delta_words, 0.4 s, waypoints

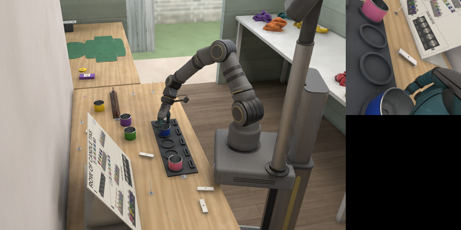R -32 924 1366, 1 100 0, -54 1 -84, 38, tips 13 5 105, 13 74 105, 5 38 52. Base. Camera 971, 1 53 85, 100 -1 0

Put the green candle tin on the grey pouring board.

R right 0 tipleft 1 open 9t499494500i500505500m500499508
